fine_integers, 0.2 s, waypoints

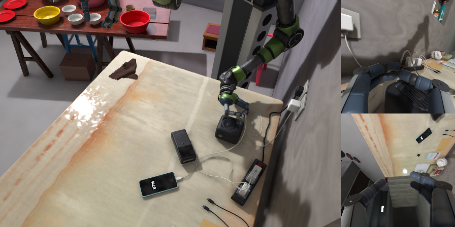R 716 106 1357, 48 25 -84, -48 87 -2, 52, tips 0 -35 145, 12 34 146, -12 34 147. L 279 411 903, 19 98 4, 98 -19 5, 0, tips 0 7 126, 12 -5 132, -12 -11 132. Base. Camera 925 766 1752, -36 -50 -78, -82 58 1
71640,10587,135714,-6501,24934,1702,5161,0,-3488,14548,1151,3392,14643,-1152,3375,14679,27890,41142,90327,-12968,-11274,-13997,0,0,736,12566,1151,-476,13212,-1152,-1144,13184,0,0,0

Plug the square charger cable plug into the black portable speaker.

71637,10600,135716,-6501,24938,1708,5183,0,-3455,14565,1152,3420,14645,-1151,3442,14599,27913,41137,90333,-12976,-11283,-13977,0,0,223,12338,1151,383,12585,-1152,-276,12610,0,2,4
